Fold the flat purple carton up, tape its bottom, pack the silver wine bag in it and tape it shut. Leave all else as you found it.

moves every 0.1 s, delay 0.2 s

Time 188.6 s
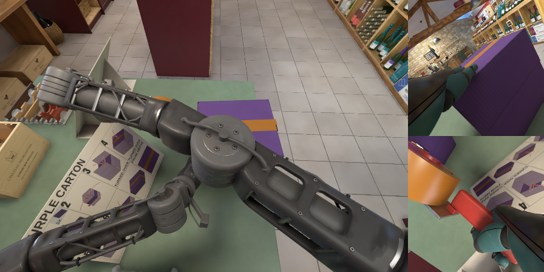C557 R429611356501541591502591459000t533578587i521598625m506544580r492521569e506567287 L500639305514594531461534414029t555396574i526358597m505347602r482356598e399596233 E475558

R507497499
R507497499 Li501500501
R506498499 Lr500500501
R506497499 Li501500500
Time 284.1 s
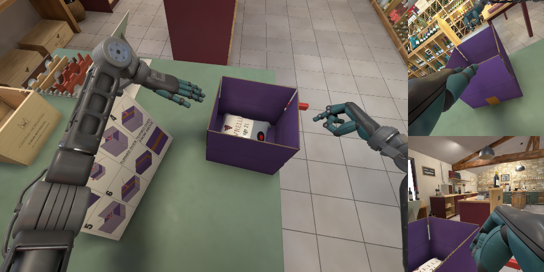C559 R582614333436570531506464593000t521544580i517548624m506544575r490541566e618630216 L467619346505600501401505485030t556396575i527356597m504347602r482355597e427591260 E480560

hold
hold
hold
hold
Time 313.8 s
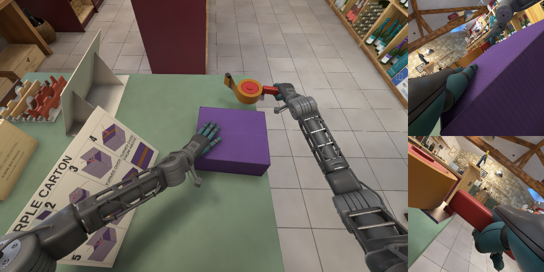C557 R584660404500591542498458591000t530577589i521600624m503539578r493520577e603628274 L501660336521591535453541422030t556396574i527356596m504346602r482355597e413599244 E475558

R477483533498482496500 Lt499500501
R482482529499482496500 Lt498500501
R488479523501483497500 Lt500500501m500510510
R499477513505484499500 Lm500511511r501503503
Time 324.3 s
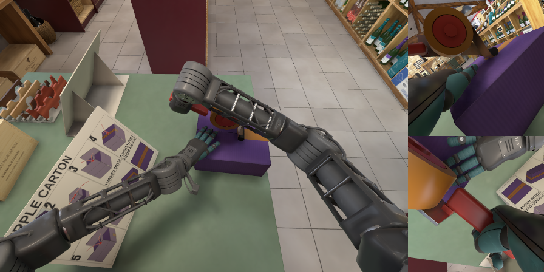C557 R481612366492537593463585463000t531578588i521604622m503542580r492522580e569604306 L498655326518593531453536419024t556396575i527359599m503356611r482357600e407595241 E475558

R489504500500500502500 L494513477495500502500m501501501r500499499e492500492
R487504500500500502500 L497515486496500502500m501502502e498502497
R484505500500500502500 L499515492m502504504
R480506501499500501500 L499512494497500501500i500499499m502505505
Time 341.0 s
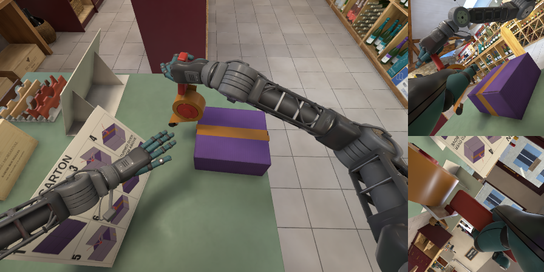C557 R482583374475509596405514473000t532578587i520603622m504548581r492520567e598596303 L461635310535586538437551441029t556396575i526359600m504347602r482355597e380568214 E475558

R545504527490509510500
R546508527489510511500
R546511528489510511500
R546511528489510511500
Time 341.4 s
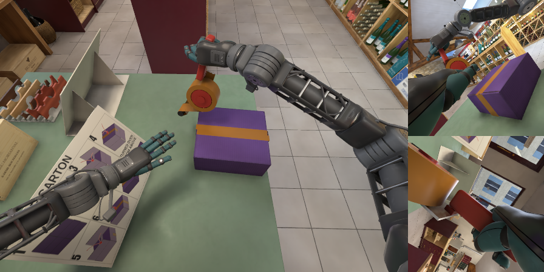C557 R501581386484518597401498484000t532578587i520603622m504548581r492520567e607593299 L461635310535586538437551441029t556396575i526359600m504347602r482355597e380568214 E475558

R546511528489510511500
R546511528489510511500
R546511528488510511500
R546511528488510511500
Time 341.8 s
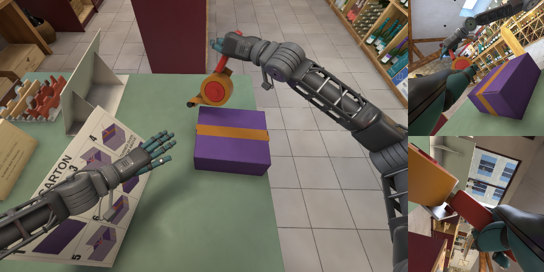C557 R524587399495533594402479502000t532578587i520603622m504548581r492520567e616592294 L461635310535586538437551441029t556396575i526359600m504347602r482355597e380568214 E475558

R546511527489510512500
R544514525489510512500
R541518522488510512500
R535527514488510512500
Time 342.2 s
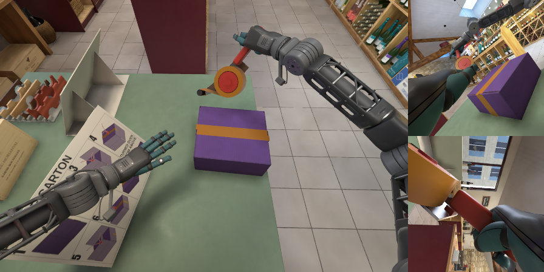C557 R542593410502545589407467518000t531578587i520603622m504548581r492520567e618591292 L461635310535586538437551441029t556396575i526359600m504347602r482355597e380568214 E475558

R529535506488510512500
R523541499488511512500
R521543497488511513500
R520545496487511513500
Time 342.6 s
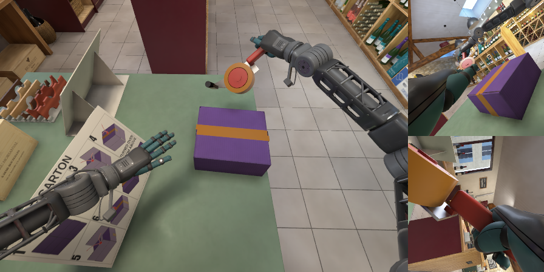C557 R558605415505559580418457538000t531578587i520603622m504548581r492520567e620592290 L461635310535586538437551441029t556396575i526359600m504347602r482355597e380568214 E475558

R521544497487511513500
R521545497488511513500
R520545497488510513500
R521545496488510513500
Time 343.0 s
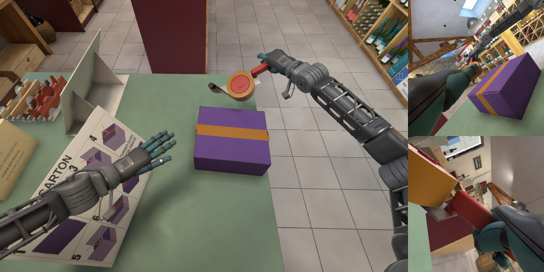C557 R569628413506575566436451560000t531578587i520603622m504548581r492520567e620602285 L461635310535586538437551441029t556396575i526359600m504347602r482355597e380568214 E475558

R521544497488511514500
R521545497488511514500
R521545497488511513500
R519543497489510512500
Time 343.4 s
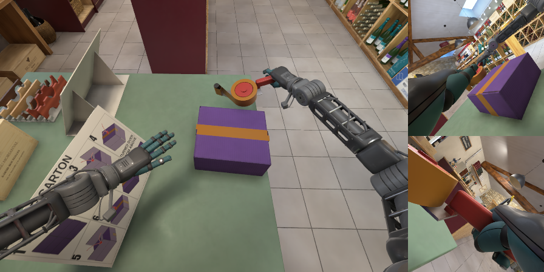C557 R577649411500585552456453577000t531578587i520603622m504548581r492520567e617608283 L461635310535586538437551441029t556396575i526359600m504347602r482355597e380568214 E475558

R517541497491508510500
R511536498494505507500
R506531500496503505500
R502526501
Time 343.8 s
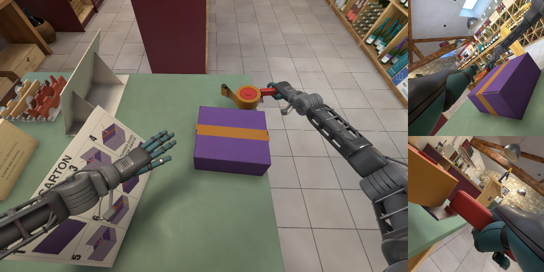C557 R585668408494591541473459587000t531578587i520603622m504548581r492520567e614611283 L461635310535586538437551441029t556396575i526359600m504347602r482355597e380568214 E475558

R500522501
R499516500
R500510500
R500504500
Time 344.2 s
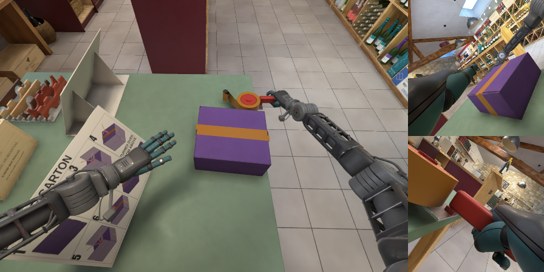C557 R586679408493592539475461589000t531578587i520603622m504548581r492520567e610613285 L461635310534586538437551441029t556396575i526359600m504347602r482355597e380568214 E475558

hold
R500499499500500502500
hold
hold
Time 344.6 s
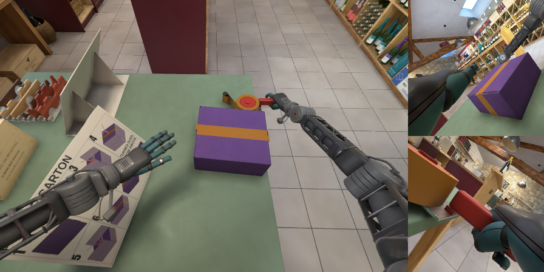C557 R586682408493592539476460589000t531578587i520603622m504548581r492520567e608614286 L461635310535586538437551441029t556396575i526359600m504347602r482355597e380568214 E475558

R500499500499500502500
R499501500
R499503500
R500505500
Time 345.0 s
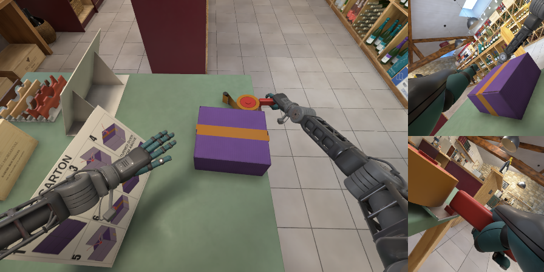C557 R586682408492592539476460588000t531578587i520603622m504548581r492520567e608614286 L461635310535586538437551441029t556396575i526359600m504347602r482355597e380568214 E475558

R500505500
R500504500
hold
R500501500
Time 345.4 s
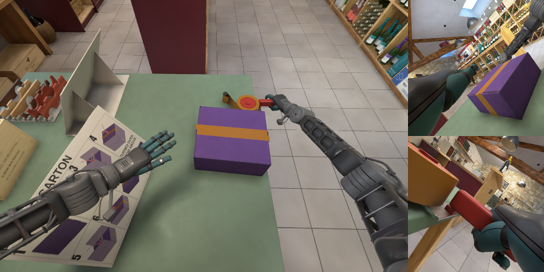C557 R586684408491592539477460588000t532578587i520603622m504548581r492520567e606615286 L461635310535586538437551441029t556396575i526359600m504347602r482355597e380568214 E475558

hold
hold
R501501501500500498500t499508489m500501498
Rt500504496m500500499r500500499
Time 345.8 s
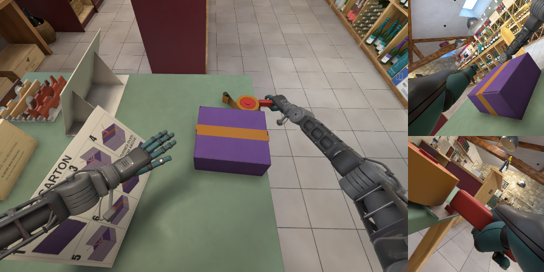C557 R586684408490592539477460589000t532578587i520603622m504548581r492520567e606616286 L461635310535586538437551441029t556396575i526359600m504347602r482355597e380568214 E475558

R500501500t500499501i500501500m500501501r500501500
Rt500498501i500504500m500502501r499502501
Rt500498500i500506499
Rt498461529i500507500m503517527r498522532
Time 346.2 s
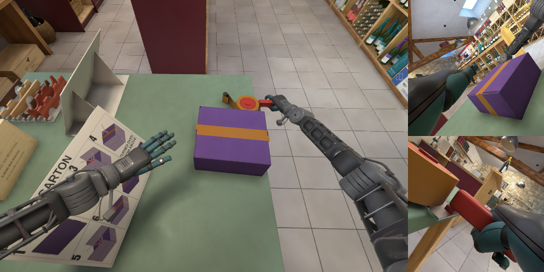C557 R586684408491591540477459588000t532575591i520603622m504548583r492521569e606615286 L461635310535586538437551441029t556396575i526359600m504347602r482355597e380568214 E475558

Rt493428535i501503501m504549540r497580550
Rt488404520i501497502m503556535r492597540
Rt486442506m499536516r497565519
Rt490478497i500495502m499517502r504520500
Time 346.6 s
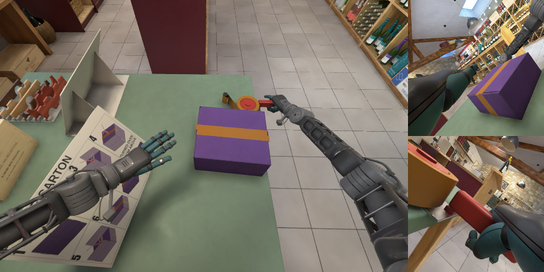C557 R586684408491592539476460588049t529530624i521612622m507575619r484562617e606615286 L461635310535586538437551441029t556396575i526359600m504347602r482355597e380568214 E475558

Rt494501500i500497501m497505501r503496502
Rt497501500i500497501m498505500r501498501
Ri500497501m498503500
hold
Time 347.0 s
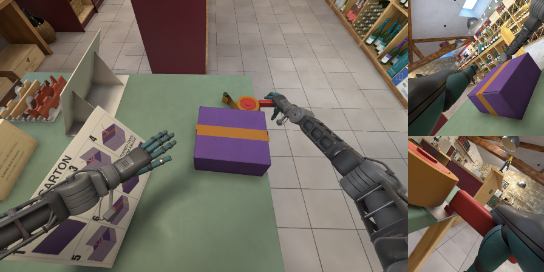C557 R586684408492592539476460589096t516490623i521605624m505604625r487606622e606615286 L461635310535586538437551441029t556396575i526359600m504347602r482355597e380568214 E475558

R500501500t500510501i500495501m500493500r500495500
R499496500499500501500i500497501m500488500r500489500e505493502
R499490499497502502500t500509501e511487503
R498482499493504503500t500504500m500495500r500496500e512486502
R495478499490505504500t500509501i500494501r500498500e509489502
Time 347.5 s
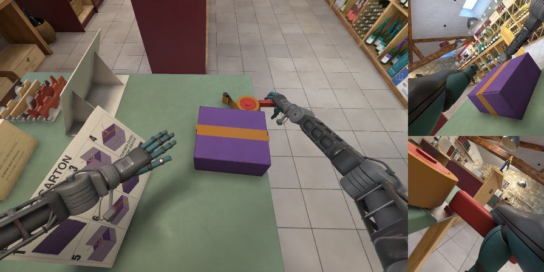C557 R586684408491592538476461589089t515496624i521601625m504599625r488601622e607614287 L461635310535586538437551441029t556396575i526359600m504347602r482355597e380568214 E475558

R491480499487507506500t500501500i500496500
R488483498485509507500i500496499
R487485497485509507500i500499499
R488487497485508507500i500498500
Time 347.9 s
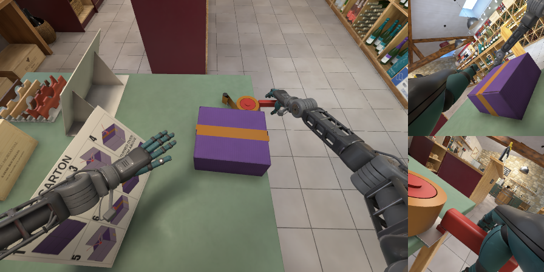C557 R583676408488596526485472595077t515503625i521596626m504594625r488595622e610609288 L461635310535586538437551441029t556396575i526359600m504347602r482355597e380568214 E475558

R491490498488506505500
R493493499492504503500i500499500
R496498499496502502500
hold
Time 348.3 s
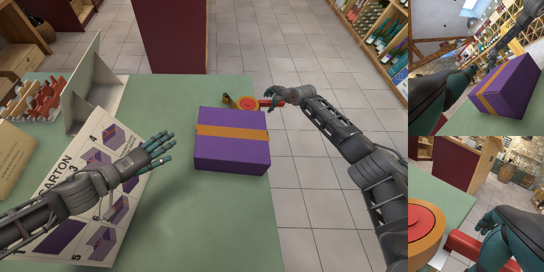C557 R578671406481598508499491600079t515500624i521595626m504594625r488595622e608607291 L461635310535586538437551441029t556396575i526359600m504347602r482355597e380568214 E475558

hold
hold
Rt500506500i500495500m500495500r500496500
hold
Ri500495500m500495500r500496500
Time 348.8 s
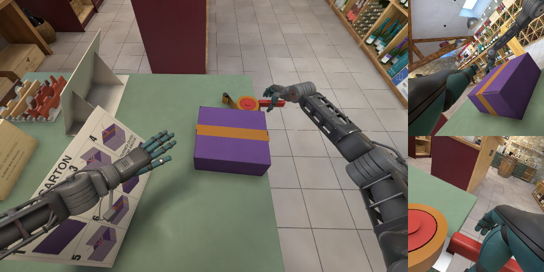C557 R577670406479598505501495600079t515500624i521594625m504594625r488595622e607607292 L461635310535586538437551441029t556396575i526359600m504347602r482355597e380568214 E475558

Rt499505500i500495500m500495500r500496500
Rt499505500i500495500m500495500r500496500
Rt500505500i500495500m500495500r500496500
Rt500505500i500495500m500495500r500496500
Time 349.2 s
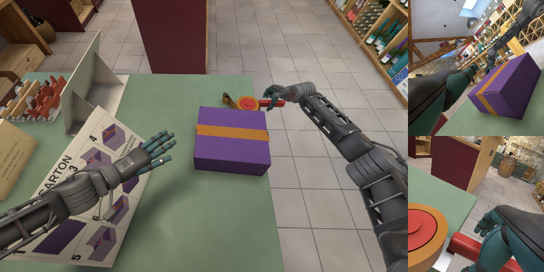C557 R577670406479598505501495600066t515507624i521587625m504588625r488589622e607607292 L461635310535586538437551441029t556396575i526359600m504347602r482355597e380568214 E475558

Rt500505500i500495500m500495500r500495500
Rt500504500i500495500m500495500r500495500
Rt500504500i500495500m500495500r500495500
Rt500504500i500495500m500495500r500495500
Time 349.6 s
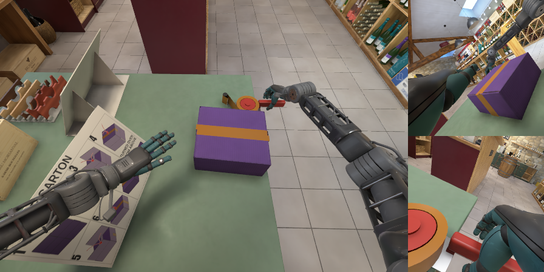C557 R577670406479598505501495600053t515513624i521581625m504581625r488584622e607607292 L461635310535586538437551441029t556396575i526359600m504347602r482355597e380568214 E475558

Rt500504500i500495500m500495500r500495500
Rt500504500i500495500m500495500r500495500
Rt500504500i500495500m500495500r500495500
Rt500504500i500495500m500495500r500495500
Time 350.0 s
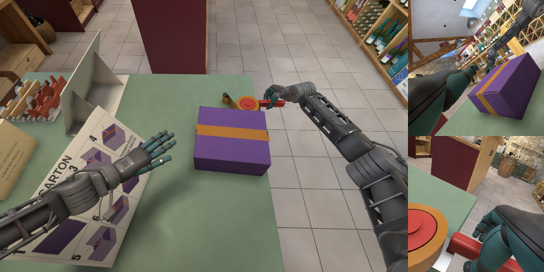C557 R577670406479598505501495600043t515517624i521575625m504575625r488578622e607607292 L461635310535586538437551441029t556396575i526359600m504347602r482355597e380568214 E475558

Rt500504500i500495500m500495500r500495500
Rt500504500i500495500m500495500r500494500
Rt500504500i500495500m500495500r500494500
Rt500504500i500495500m500495500r500494500
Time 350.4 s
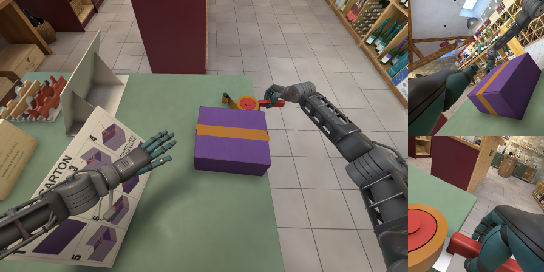C557 R577670406479598505501495600034t515521624i521570625m504570625r488573622e607607292 L461635310535586538437551441029t556396575i526359600m504347602r482355597e380568214 E475558

Rt500499500i500495500m500495500r500494500
Ri500495500m500495500r500494500
Ri500495500m500495500r500494500
Ri500495500m500495500r500494500
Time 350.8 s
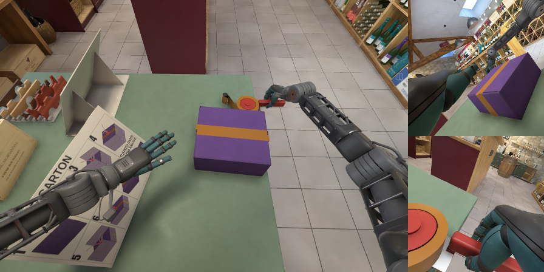C557 R577670406479598505501495600025t515524624i521564625m504564625r488565622e607607292 L461635310535586538437551441029t556396575i526359600m504347602r482355597e380568214 E475558

Ri500495500m500495500r500494500
Ri500494500m500495500r500494500
Ri500497500m500495500r500494500
Ri500500499m500497500r500494499
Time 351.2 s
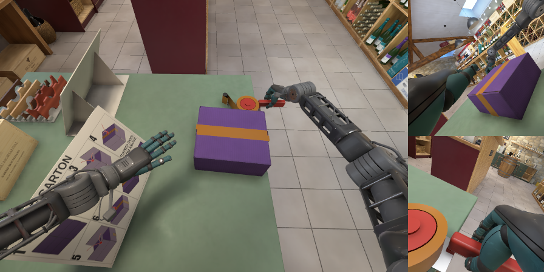C557 R577670406479598505501495600021t515522624i521558626m504558626r488557622e607607292 L461635310535586538437551441029t556396575i526359600m504347602r482355597e380568214 E475558

Rt501519496i500492496m500497498r500497499
Rt503535489i499483493m500494496r500496498
Rt505545481i499477489m500490494r501494497
hold
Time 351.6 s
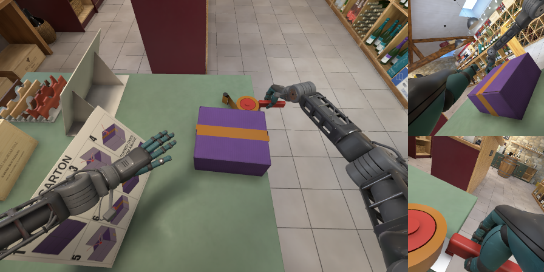C557 R577670406479598505501495600019t515521624i521555625m504555626r487553622e607607292 L461635310535586538437551441029t556396575i526359600m504347602r482355597e380568214 E475558

Rt505544481i499476488m501488494
Rt505543481r501493497
hold
R500500500i499475488
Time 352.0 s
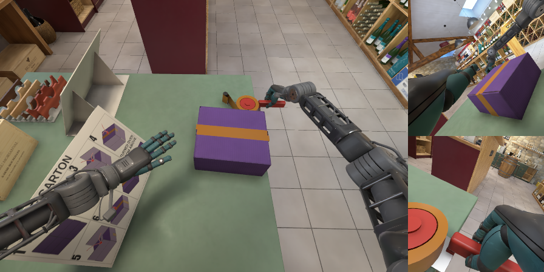C557 R577670406479598505501495600016t515524624i520555625m504554625r487554622e607607292 L461635310535586538437551441029t556396575i526359600m504347602r482355597e380568214 E475558

R499500500
R496500501
R491500502500499500500
R483500503500498500500
R476500504500497500500
R468500506500497500500
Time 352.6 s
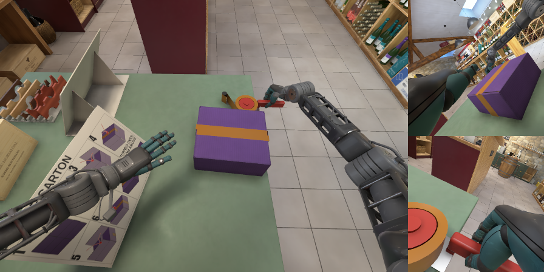C557 R575670406479598505500495600016t516524624i521555626m504554625r487553622e605607293 L461635310535586538437551441029t556396575i526359600m504347602r482355597e380568214 E475558

R464500507501496499500
R459499508501495500500
R458499508501495500500
R457499507501495500500t503543481i498475487
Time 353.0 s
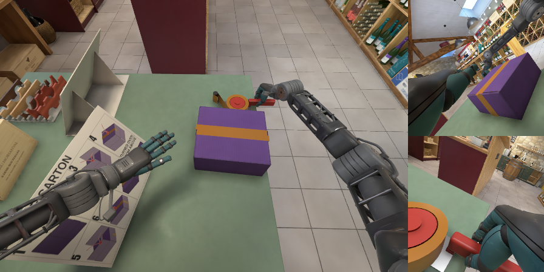C557 R561670409479598505494494600016t516524624i521555626m504554625r487553622e596608297 L461635310535586538437551441029t556396575i526359600m504347602r482355597e380568214 E475558

R457500506501495500500
R457500505501494500500
R457499504501494500500
R457500502502493500500
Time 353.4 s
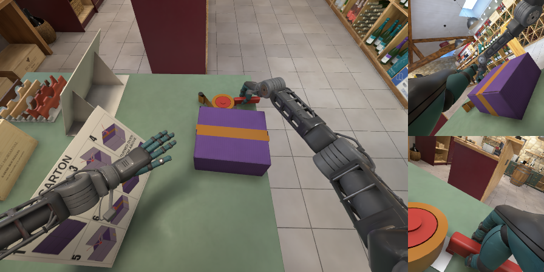C557 R542670411478598504486493599016t516524624i522555626m504554625r487553622e583608302 L461635310535586538437551441029t556396575i526359600m504347602r482355597e380568214 E475558

R457500501502493500500
R458500501502493500500
R460500501502494500500
R466500501502495500500
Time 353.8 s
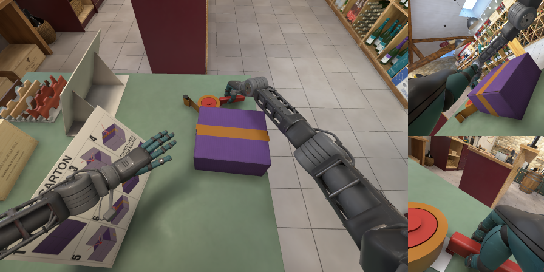C557 R524670412478597503476491597016t516524624i522555626m504554625r487554622e570606305 L461635310535586538437551441029t556396575i526359600m504347602r482355597e380568214 E475558

R473501500502496500500
R481501500501497500500
R488501500501498500500
R494501500
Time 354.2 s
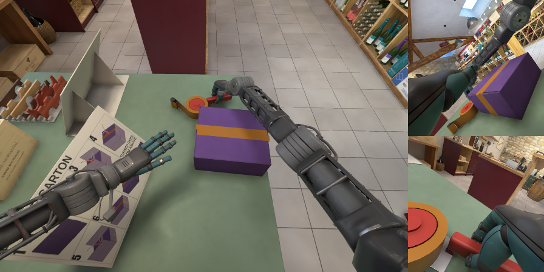C557 R510670412477597504468489594016t516524624i522555626m504554625r487554622e559602306 L461635310534586538437551441029t556396575i526359600m504347602r482355597e380568214 E475558

R498501500
Rt502543481i497474486m501489494r501492497
hold
Rt501534489i498480491m501491496r501494497
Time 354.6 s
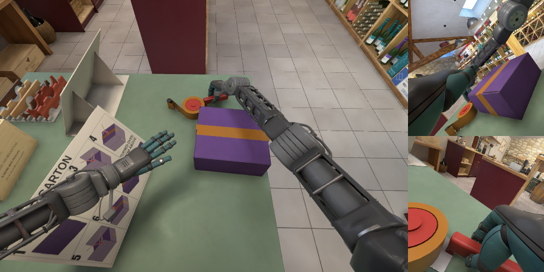C557 R508670412477597504467489594016t515524624i522555626m504555625r487554622e557601306 L461635310535586538437551441029t556396575i526359600m504347602r482355597e380568214 E475558

Rt500512498i499493498m500497499r501498499
Rt500499500i501501500m500501500r500501500
Rt501497500i501503500m500503500r500503500
Rt500495499i501505499m500505499r500505500
Rt500488499i500521499m500515499r500518499
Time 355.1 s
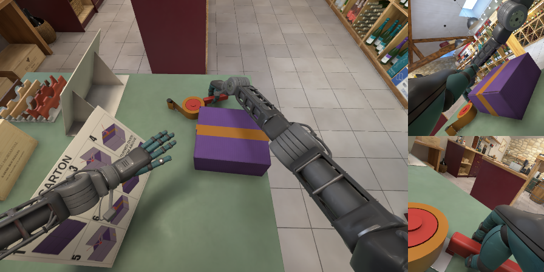C557 R508670412477597504467488594018t515523625i521556626m503555626r487555623e557601306 L461635310535586538437551441029t556396575i526359600m504347602r482355597e380568214 E475558

Rt500490500m500519500r501521499
Rt500498500i499514500m500515500r501516499
Rt500504500
Rr500501500
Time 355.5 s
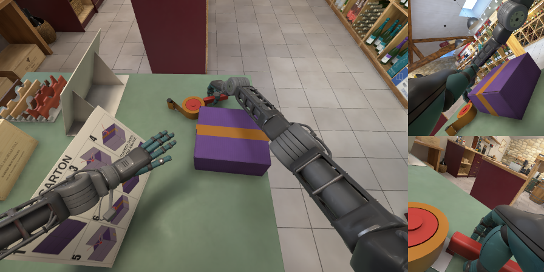C557 R508670412477597504467488594043t515513624i522572626m504569625r487570622e557601306 L461635310535586538437551441029t556396575i526359600m504347602r482355597e380568214 E475558

Ri500499500
Rt499502500
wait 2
R501495499t500488500i500512500m500512500r500512500
R501488498501499501500t500475500i500524500m500523500r500522500
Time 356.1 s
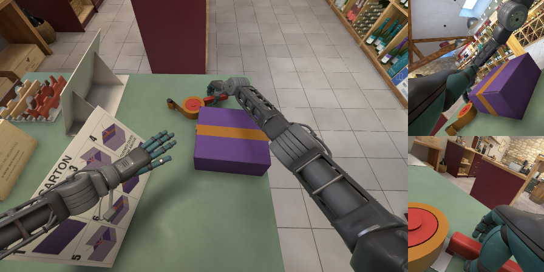C557 R508670412477597504467488594043t515518624i521576626m504576625r488576622e557601306 L461635310535586538437551441029t556396575i526359600m504347602r482355597e380568214 E475558

R501481498t501472499i500528498m501526500r500527500
R501473500502498501500t500480499i500519498m501520500r500520499e522500501
R504465499503497501500
R510461495504497501500
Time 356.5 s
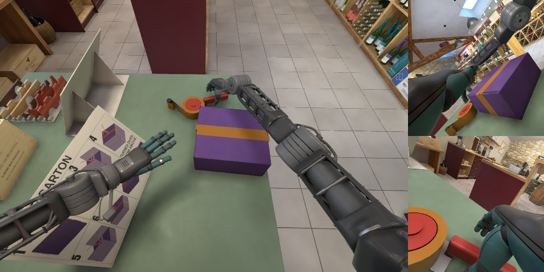C557 R508665412476597505467487593085t515497624i521597626m504596626r487596622e563604306 L461635310535586538437551441029t556396575i526359600m504347602r482355597e380568214 E475558

R518461489506496501500r500501500
R524462486507495501500
R530462484507494502500
R534464482507494503500
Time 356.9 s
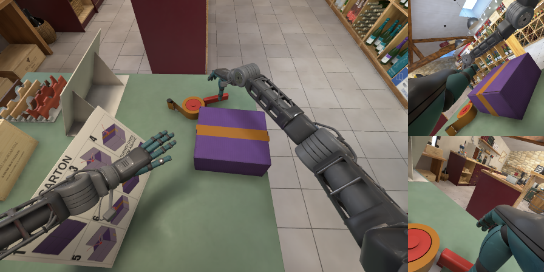C557 R514647410475596512462479590096t515488623i521606624m504606626r487607621e583605303 L461635310535586538437551441029t556396575i526359600m504347602r482355597e380568214 E475558

R537470479507494502500
R539477477507494502500
R541486474508494502500
R542492472508494503500e553483470
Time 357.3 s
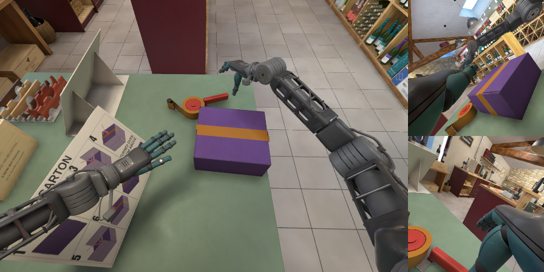C557 R528633402471593520456468584096t515488623i521606624m504606626r487607621e605604295 L461635310535586538437551441029t556396575i526359600m504347602r482355597e380568214 E475558

R544497470507494503500
R544499471506495502500
R536500476505496502500
R528500481504496502500
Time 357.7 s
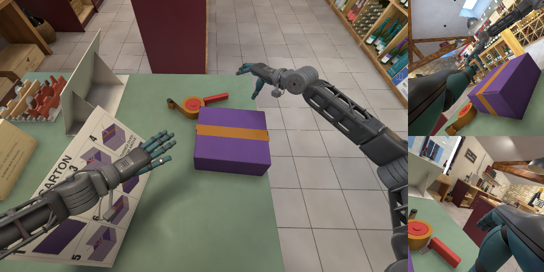C557 R547629390466590528450457575096t515488623i521606624m504606626r487607621e627594281 L461635310535586538437551441029t556396575i526359600m504347602r482355597e380568214 E475558

R524500483504496502500
R522500485504497501500e516476484
R517500488503498501500e511485487
R513500490502498501500
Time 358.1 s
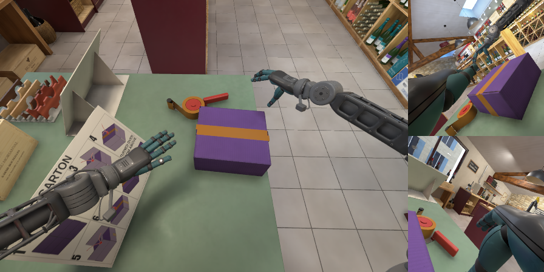C557 R559629382462586533447451569096t515488623i521606624m504606626r487607622e637582273 L461635310535586538437551441029t556396575i526359600m504347602r482355597e380568214 E475558

R513500490502497501500
R516500489502498501500
R517500489503498501500
R523500485504497501500
